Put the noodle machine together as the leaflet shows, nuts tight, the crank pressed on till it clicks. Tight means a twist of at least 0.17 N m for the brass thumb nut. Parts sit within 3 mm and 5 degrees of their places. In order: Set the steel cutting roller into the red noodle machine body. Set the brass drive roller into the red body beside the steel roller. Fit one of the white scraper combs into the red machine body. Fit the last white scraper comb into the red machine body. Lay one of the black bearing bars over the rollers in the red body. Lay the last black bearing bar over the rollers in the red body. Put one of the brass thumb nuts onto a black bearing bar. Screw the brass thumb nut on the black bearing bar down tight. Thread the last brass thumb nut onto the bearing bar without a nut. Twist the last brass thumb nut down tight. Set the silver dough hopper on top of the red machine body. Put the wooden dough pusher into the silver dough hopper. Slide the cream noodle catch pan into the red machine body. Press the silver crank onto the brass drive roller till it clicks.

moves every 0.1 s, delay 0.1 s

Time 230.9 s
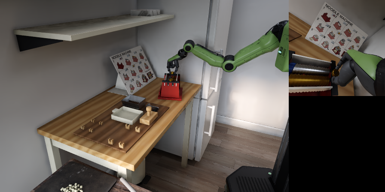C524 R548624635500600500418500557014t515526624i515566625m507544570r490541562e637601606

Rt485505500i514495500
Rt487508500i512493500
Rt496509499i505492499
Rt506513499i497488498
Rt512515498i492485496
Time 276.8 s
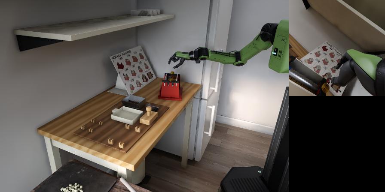C524 R543611630444579525422439514018t515524625i515570625m507543574r490540566e660601636

B519501561
B516501550
R501499501 B511501536
R502499502 B506500519
B505500507
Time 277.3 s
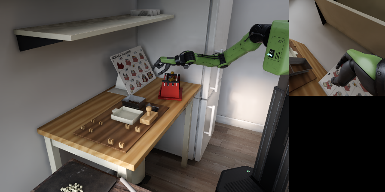C524 R517611594440579513420440497018t515524625i515570625m507543574r490540566e630601624

R503499502 B513500507
B526501517
R496502498 B539501528
B550502535
R497502497 B558502539
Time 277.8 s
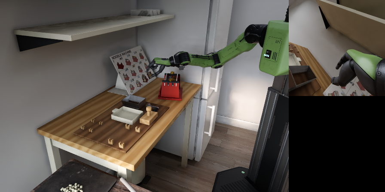C524 R505610582439578509421439493018t515524625i515570625m507543574r490540566e615600618

B563503543
B563503543
B560503541
B554502536
B545502530
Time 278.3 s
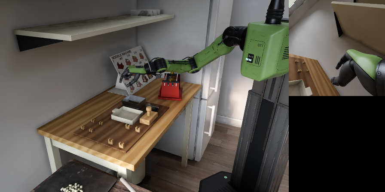C524 R468611540438579500423440480018t515524625i515570625m507543574r490540566e572600594

B534501522
R502498502 B521501513
R502498503
hold
hold
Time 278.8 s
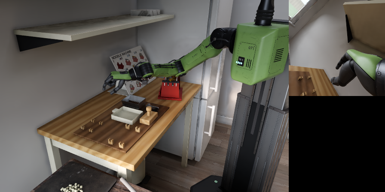C524 R452611519439579495424440475018t515524625i515570625m507543574r490540566e553600580

hold
hold
hold
hold
hold
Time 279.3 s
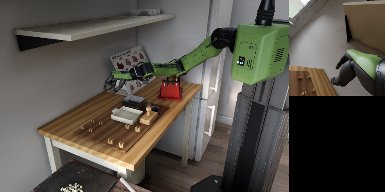C524 R453611520438579495424439475018t515524625i515570625m507543574r490540566e553600580

hold
hold
Rt500499500i500501500
Rt500494501i501508502m499500507
Rt500483502i502518502m498507527
